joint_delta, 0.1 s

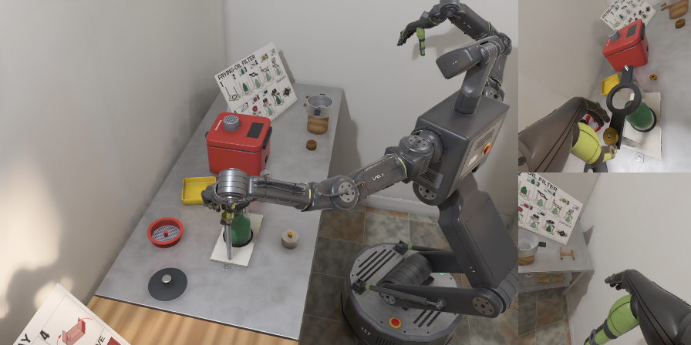R joints 126 67 -79 112 -90 104 -128, 400 -309 346, 0 0 -100, 99 -16 0, 96, tips 15 -12 123, 21 106 124, 4 106 125, -13 107 122, -28 104 102. L joints 92 86 -47 34 87 -100 -65, 291 744 205, 0 0 -100, -97 25 0, 38, tips 15 -19 124, 24 -72 125, 6 -72 125, -10 -40 65, -22 -39 59. Torso joints 326. Base. Camera -385 1221 1049, 57 -51 -65, -67 -74 0

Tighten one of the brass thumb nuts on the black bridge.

R500500500500500500500500 L534467511457434533538488t500496500i500499500m499500500r500500501l500500499 B500500500
